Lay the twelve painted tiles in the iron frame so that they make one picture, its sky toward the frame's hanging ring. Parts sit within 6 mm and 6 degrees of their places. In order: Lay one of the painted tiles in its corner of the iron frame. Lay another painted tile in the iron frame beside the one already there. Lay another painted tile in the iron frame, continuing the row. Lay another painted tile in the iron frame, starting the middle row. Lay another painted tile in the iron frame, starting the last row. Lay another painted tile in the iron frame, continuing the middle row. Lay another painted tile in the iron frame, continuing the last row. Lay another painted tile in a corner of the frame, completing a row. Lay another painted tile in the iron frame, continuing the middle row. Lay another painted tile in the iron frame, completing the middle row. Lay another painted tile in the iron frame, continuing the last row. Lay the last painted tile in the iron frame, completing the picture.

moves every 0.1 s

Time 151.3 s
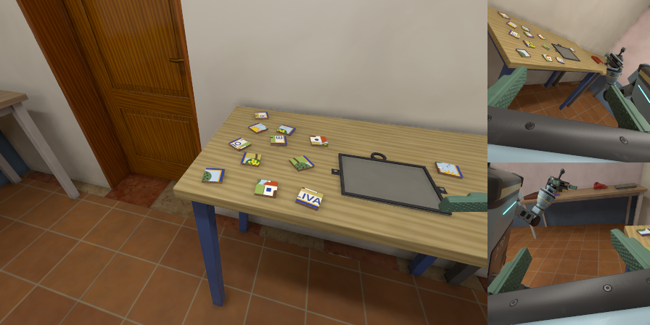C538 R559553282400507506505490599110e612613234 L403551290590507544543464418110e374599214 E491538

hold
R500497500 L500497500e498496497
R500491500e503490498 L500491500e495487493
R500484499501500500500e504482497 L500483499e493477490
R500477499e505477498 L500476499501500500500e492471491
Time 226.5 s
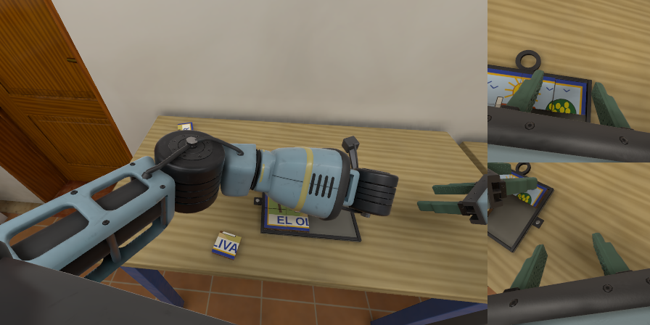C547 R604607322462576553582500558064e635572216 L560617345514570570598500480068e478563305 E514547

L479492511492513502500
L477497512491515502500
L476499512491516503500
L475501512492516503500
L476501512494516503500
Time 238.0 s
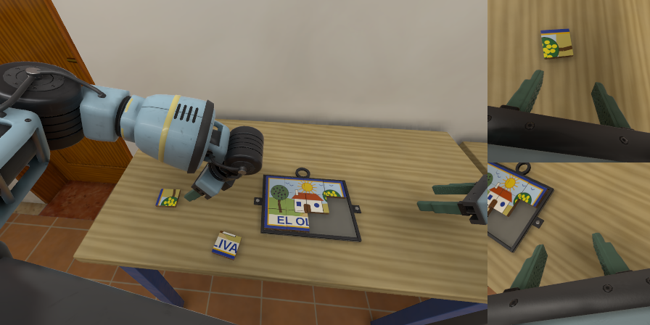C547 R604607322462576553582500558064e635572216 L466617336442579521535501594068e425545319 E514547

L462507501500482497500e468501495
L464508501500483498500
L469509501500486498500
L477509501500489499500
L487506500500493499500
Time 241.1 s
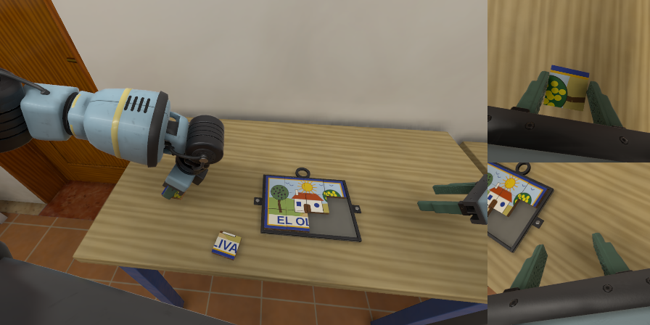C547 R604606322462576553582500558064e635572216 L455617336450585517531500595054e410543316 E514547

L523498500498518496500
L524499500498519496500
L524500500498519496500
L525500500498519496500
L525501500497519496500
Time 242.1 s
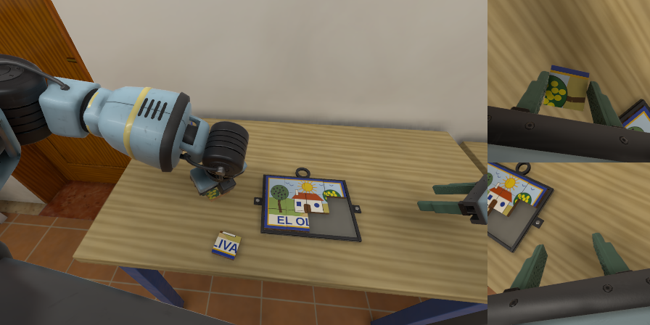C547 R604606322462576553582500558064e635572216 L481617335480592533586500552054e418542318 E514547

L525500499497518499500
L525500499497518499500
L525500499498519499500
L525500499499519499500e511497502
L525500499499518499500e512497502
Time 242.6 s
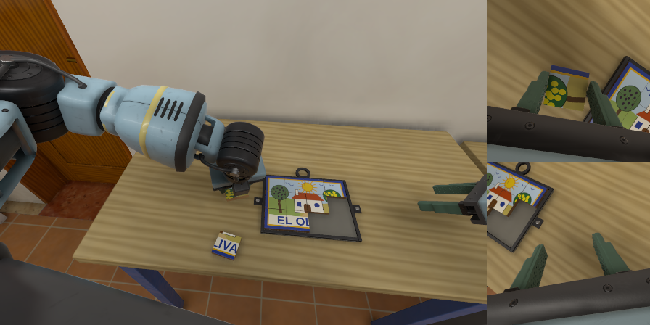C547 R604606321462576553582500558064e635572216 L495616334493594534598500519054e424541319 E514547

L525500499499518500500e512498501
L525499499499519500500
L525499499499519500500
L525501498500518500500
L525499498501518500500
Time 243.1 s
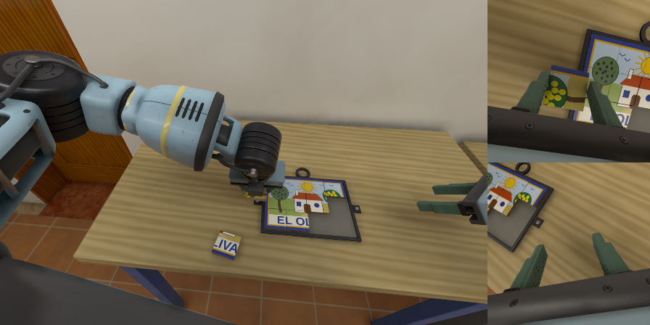C547 R604607322462576553582500558064e635572216 L508617334505594533599500484054e431541319 E514547

L525500498501519500500
L525500498501519499500
L525500498501519499500
L524499498502518499500e512498500
L525499498502518499500e513497500
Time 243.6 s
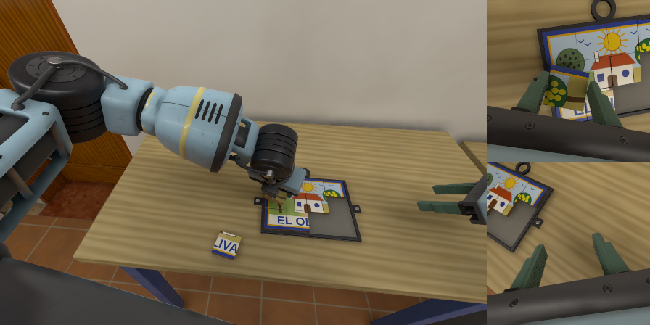C547 R604606322462576553582500558064e635572216 L522617332518593532587500451054e438542319 E514547

L525499498502519499500
L525499497502519499500
L524499498502518498500
L524500497502518497500
L524500497503519497500
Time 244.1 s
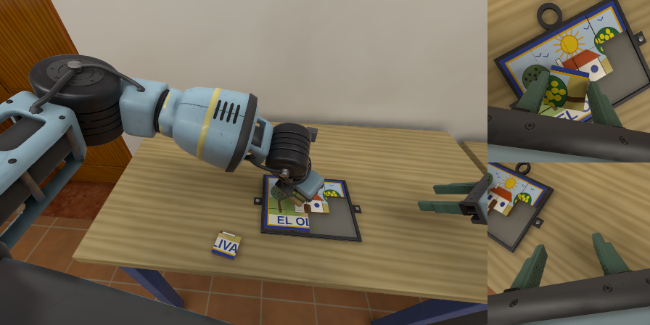C547 R604606321462576553582500558064e635572216 L535616331531591526565500424054e444543319 E514547

L524499497503519497500
L524499497502518497500
L524499498502518497500
L524500497502519496500e510504498
L523500497502519495500
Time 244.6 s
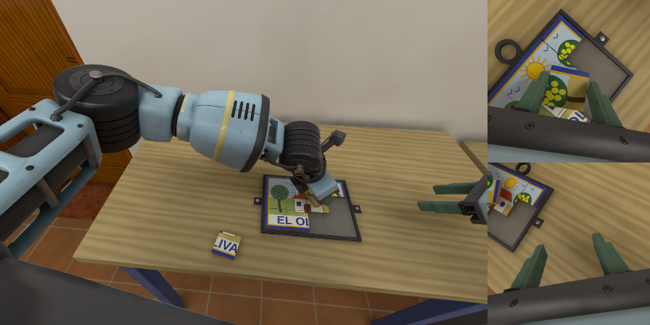C547 R604606322462576553582500558064e635572216 L549616329545588516534500406054e449546318 E514547

L523500498502519495500
L523503497501519496500
L523505497501518495500
L522508497501517495500
L520508498501516495500
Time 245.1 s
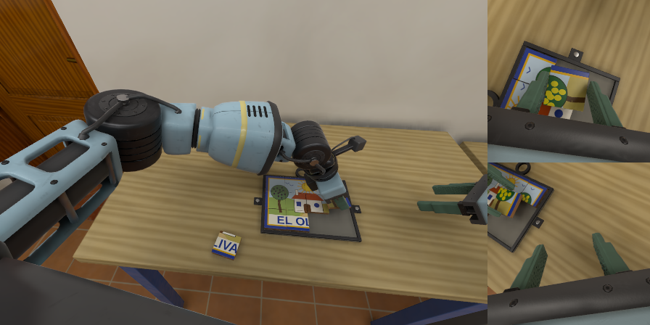C547 R604606322462576553582500558064e635572216 L561619328556583501501500400054e455554317 E514547

L515508498500513497500
L510508499500509498500
L505504499
L501501499500501499500
hold
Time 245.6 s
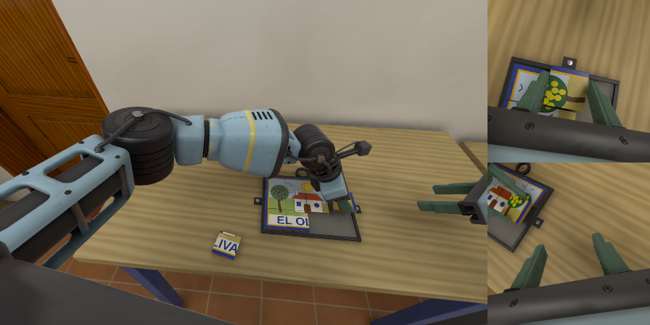C547 R604606322462576553582500558064e635572216 L565622327558581494490500400054e459560315 E514547

hold
L499504500500501501500
L499508499
L499509499499501500500
L499507500
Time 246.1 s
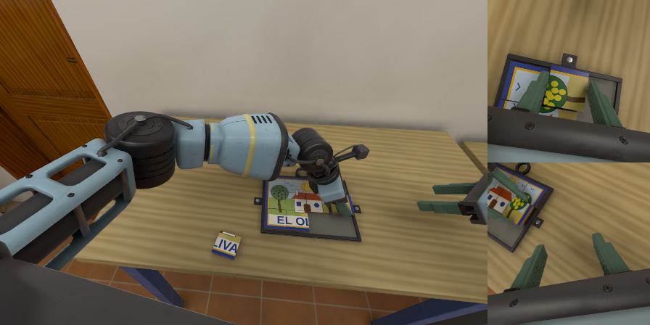C547 R604606322462576553582500558064e635572216 L564625327558581493489499401054e459561314 E514547

L498506501
L498505501501500500500
L499504502503500500500
L499503502504500500500
L500501502504500500500
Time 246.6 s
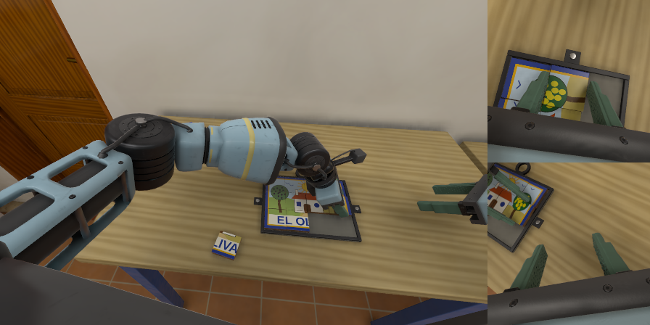C547 R604606322462576553582500558064e635572216 L564627328558582496488503401054e459562314 E514547

L500500503503500500500
hold
hold
L500500502501500500510
hold
hold
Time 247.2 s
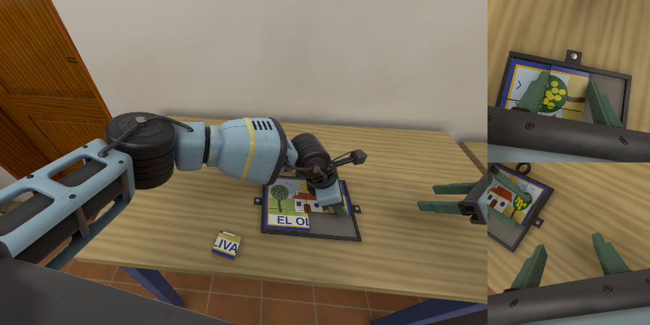C547 R604606322462576553582500558064e635572216 L564627328558582498488505401054e459562314 E514547

hold
hold
hold
L500497499
L500490499
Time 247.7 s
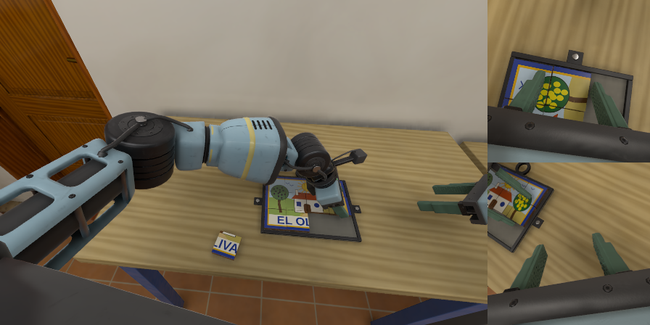C547 R604606322462576553582500558064e635572216 L564626328558582498489506401064e459561314 E514547

L495484498500501499500
L486480496
L475481492499502499504
L464484487499503499500
L455490484499504499500e452488507
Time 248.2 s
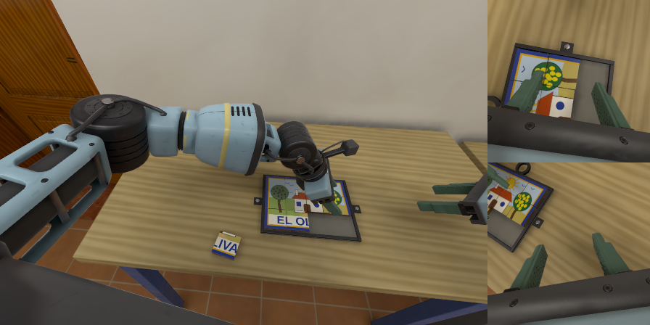C547 R604607322462576553582500558064e635572216 L553617325559581496486505401068e446555318 E514547

L450496483498505499500e449492504
L448500482498505499500
L447502481498505499500
L446500481499505499500
L446502481498505499500
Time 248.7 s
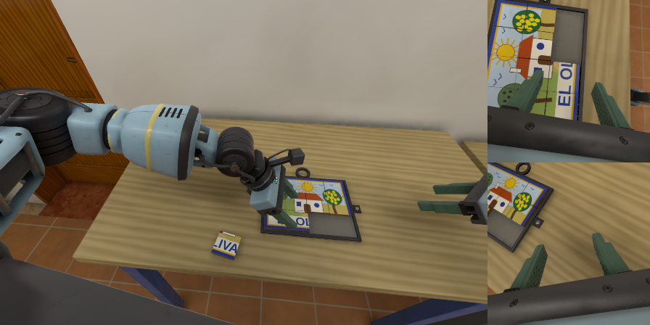C547 R604606322462576553582500558064e635572216 L525616315560579489478504403068e417553317 E514547

L446503482498504499500e448499484
L447503482498504499500e449498480
L449505482498505499500e451501477
L452508483498505499500e456503475
L459511486499504499500
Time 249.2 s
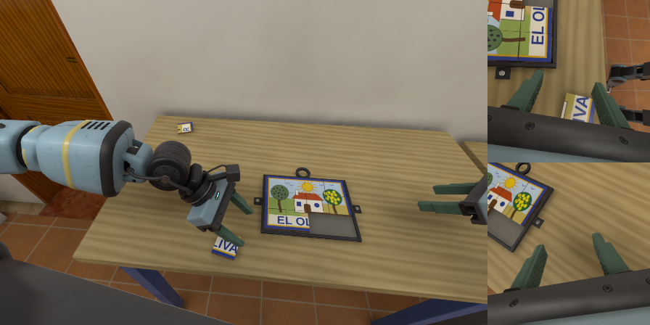C547 R604606321462576553581500558064e635572216 L497618306561577482470501405068e390553306 E514547

L470509490499503500500
L482508493
L493503497
L498501500500500500500
L500500500
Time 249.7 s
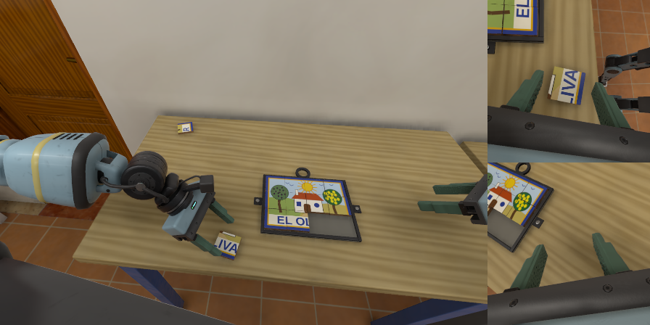C547 R604606321462576553582500558064e635572216 L488620303561577480468501405068e382554300 E514547

hold
L502502499
L503507499
L505511498499501500500
L505512497
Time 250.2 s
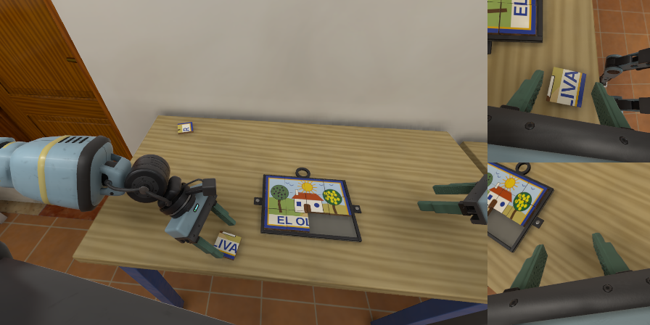C547 R604606321462576553582500558064e635572216 L490623302561576479467500406068e384556301 E514547

L504511498
L502510499
L500508500
L499505500
L500502500
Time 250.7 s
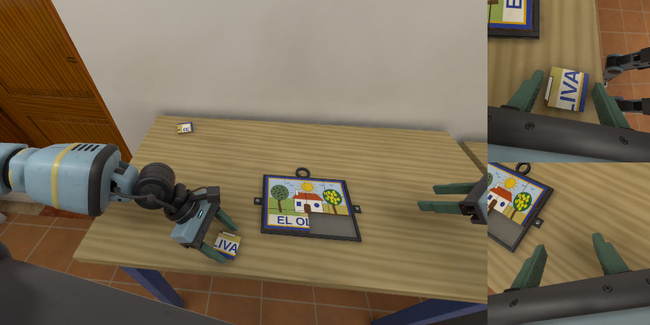C547 R604606321462576553582500558064e635572216 L491627302561576479467500406068e386558302 E514547

hold
hold
hold
L500500500500500500480
hold
hold
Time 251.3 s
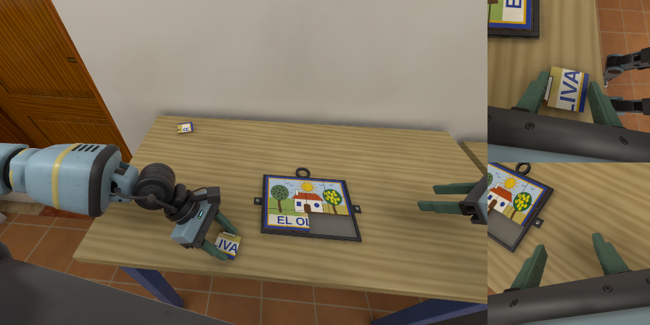C547 R604606321462576553582500558064e635572216 L491628302561576479467500406054e386558302 E514547

hold
L500497500
L500490500500500500491
L504483501
L512479503500499500500e508489507
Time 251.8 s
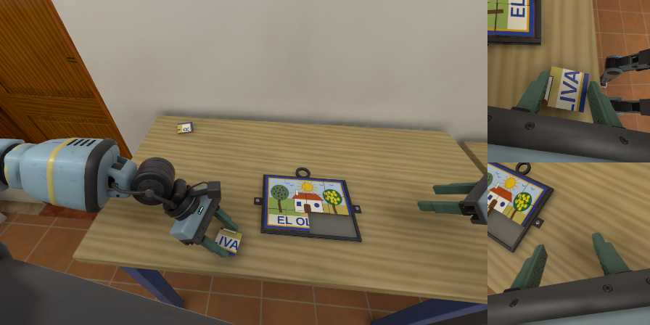C547 R604606322462576553582500558064e635572216 L492623302561576479467500406054e386557302 E514547

L524479505500497500500e518489514
L535482508500496500500e527492519
L542488509500495500500e535497521
L546492511500495499500e541499521
L548497511500494499500
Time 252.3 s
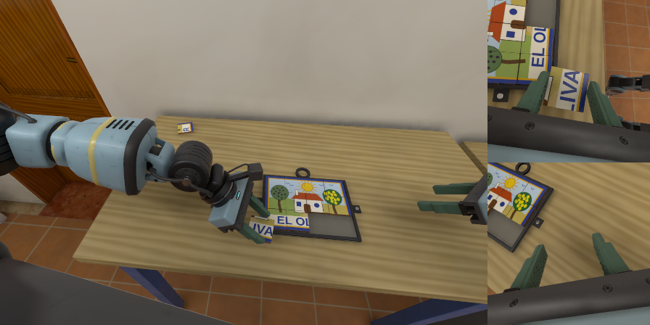C547 R604606321462576553582500558064e635572216 L513616307562576483475500403054e401553312 E514547

L549500512500494500500
L549501512500494500500
L549504511500494500500
L547507511501494499500e546505506
L544508510501495499500
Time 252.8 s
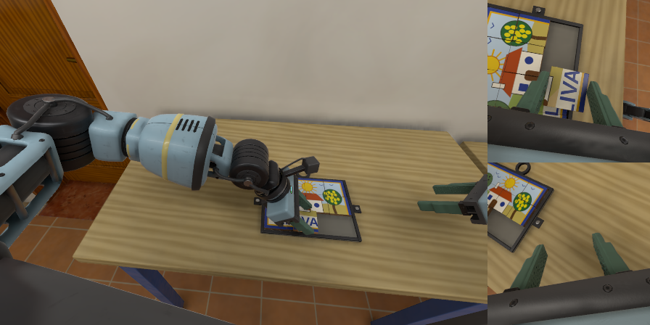C547 R604606322463576553582500558064e635572216 L539618312564576491485500401054e427556318 E514547

L536509509500496500500
L527510507500497500500
L516506505
L506503502500499500500
L501500500500499500500
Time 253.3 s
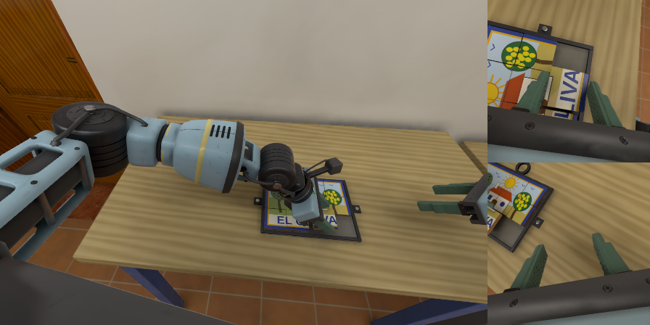C547 R604606322462576553582500558064e635572216 L550622315564577493489500401054e439559318 E514547

hold
hold
L499504500
L498507499500501500500
L498508499
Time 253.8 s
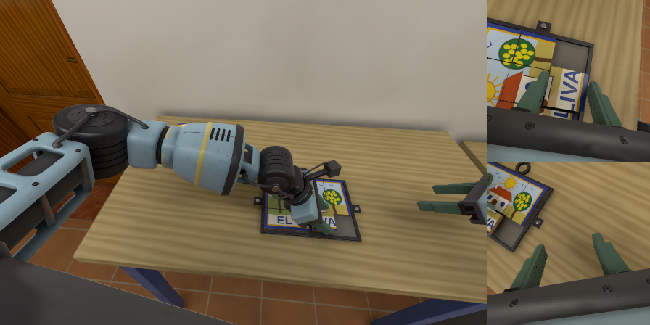C547 R604606322462576553582500558064e635572216 L549623314564576493489500401054e439560318 E514547

L499506500
L499505502499500500500
L499505502
L498504502502500499500
L498503500505500499500
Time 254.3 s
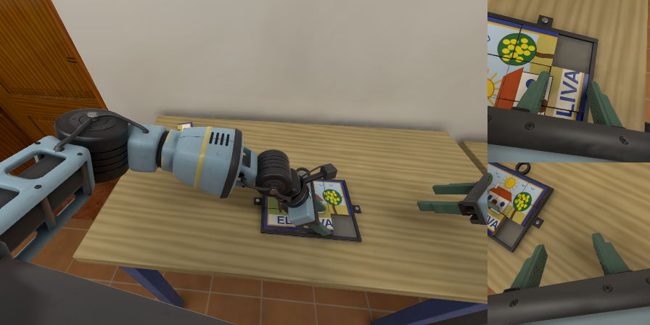C547 R604606322462576553582500558064e635572216 L548626315565576494489501401054e439562318 E514547

L498502500505500499500
L498501500503500500500
hold
hold
hold
L499500500500500500510
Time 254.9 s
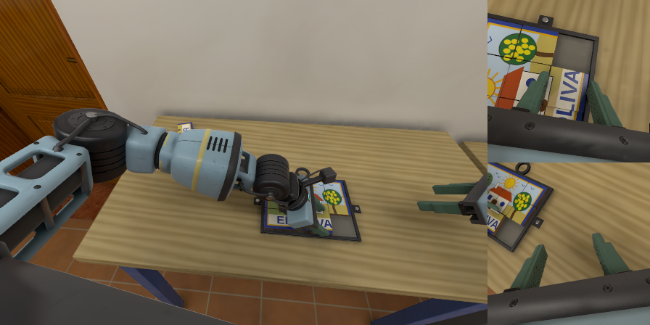C547 R604606322462576553582500558064e635572216 L548627315565576497489505401054e438562318 E514547

hold
hold
hold
L500496500
L500490500
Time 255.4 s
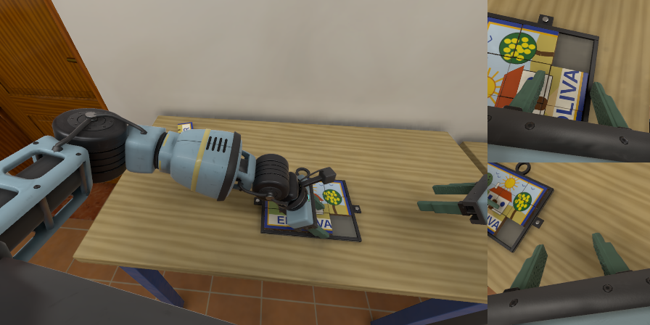C547 R604606322462576553582500558064e635572216 L548626315565576497489505401064e438562318 E514547

L497484503500498500500e496487503
L491480508500495500500
L483480516500492499504
L476483523500488499500
L470491528500484499500
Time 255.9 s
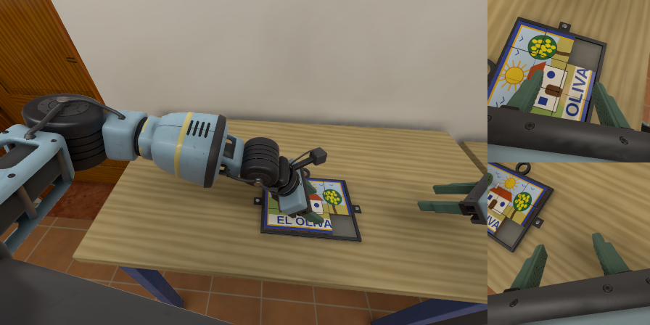C547 R604606322462576553582500558064e635572216 L541617322565575505501505400068e430556319 E514547

L468496532500482498500
L466499533499482498500
L465500534499482498500e471502494
L465500534500481499500
L465500533500481499500
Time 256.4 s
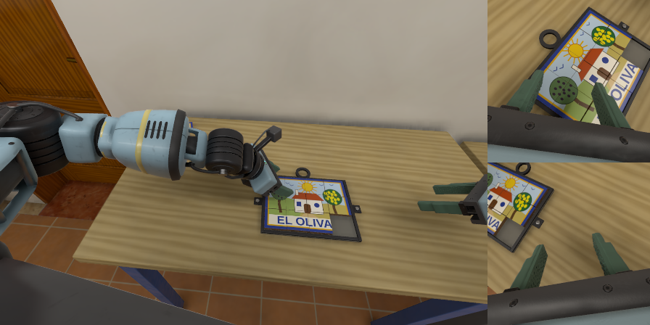C547 R604606321462576553582500558064e635572216 L523615340562574526535504406068e414558316 E514547

L465500533500481498500
L464499534501482498500e479503492
L464500533501482499500e482501493
L465499534501481499500e485502493
L465500533501481499500e488504494
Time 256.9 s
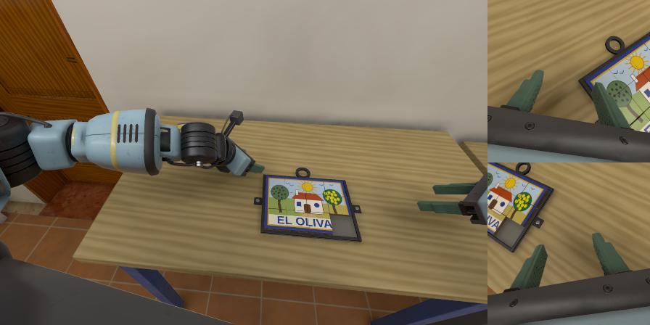C547 R604606322462576553582500558064e635572216 L504615358551572547565503424068e403560312 E514547

L465500533501482498500e488503494
L464501533501482498500
L464499533501481499500
L465499532501481499500
L465499533501481499500
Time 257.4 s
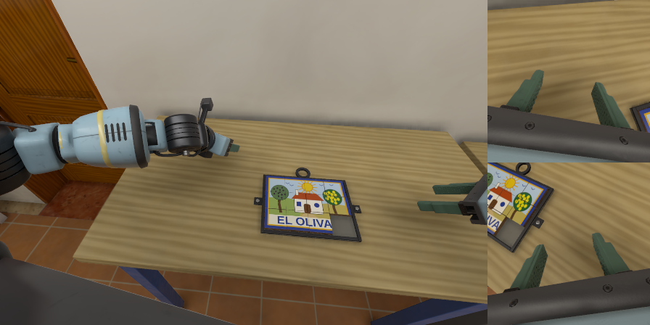C547 R604606322462576553582500558064e635572216 L485615376534570563587502451068e398562309 E514547

L465499533501482499500e499500500
L465500532501482499500e501499501
L464499532502481499500e503500501
L465499532502481499500e505501502
L464500532502481499500
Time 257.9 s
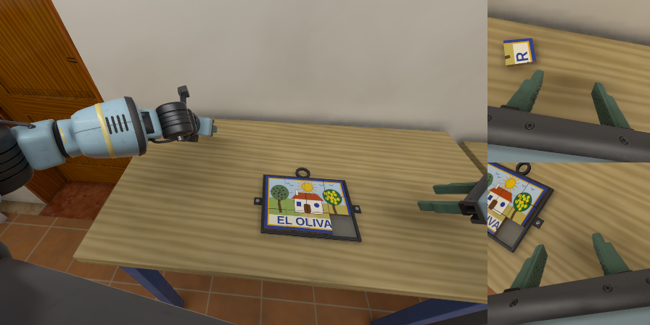C547 R604606322463576553582500558064e635572216 L466615395511568573599501484068e399562310 E514547

L464500531501482500500
L466501530501483500500
L469505529502483500500
L473509524502485500500
L480508517501490500500
